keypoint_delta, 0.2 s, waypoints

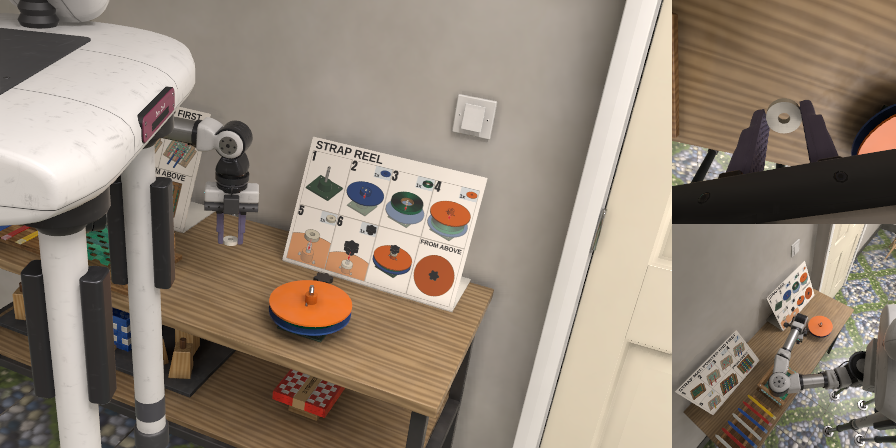R -161 751 1416, 0 100 1, 99 0 10, 31. Base. Camera 872, 4 44 90, 100 -9 0

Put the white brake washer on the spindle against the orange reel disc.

R547500466515499500489499497 B500500500
